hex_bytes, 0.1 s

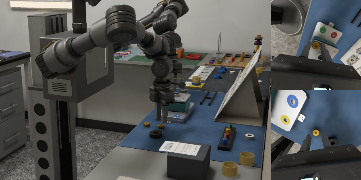R 101 523 1417, 0 100 0, 50 0 -87, 35. L 152 461 1646, 0 100 1, 98 0 -18, 35. Base. Camera 566, 0 28 96, 100 0 0

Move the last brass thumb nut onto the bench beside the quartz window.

800800800800800800AFA8028018067FD7FEABAAF8800800800
